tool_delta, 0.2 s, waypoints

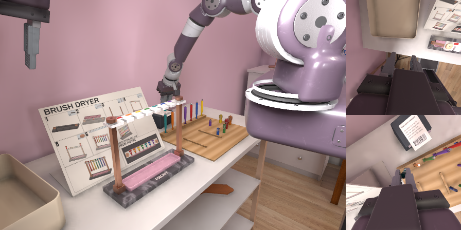R -41 313 1005, -21 91 36, 86 0 51, 15. L -277 39 390, -26 96 4, 68 16 71, 42. Base. Camera 486, 0 35 94, 100 1 0

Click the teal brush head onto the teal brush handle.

R491502522500500500485 L500500500500500501500 B500500500
